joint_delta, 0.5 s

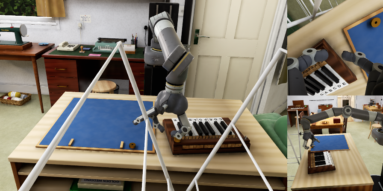R joints 7 70 27 37 -56 92 104, 822 7 84, 0 -5 -100, -51 -86 4, 28, tips 0 -27 158, 30 125 157, 0 24 160, -30 125 157. Torso joints 787. Base. Camera 1553 -66 570, -91 -3 -42, -4 100 3

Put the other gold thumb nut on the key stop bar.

R528510520486433524074499t500500499i500500500m500501500r500499501 B500500500
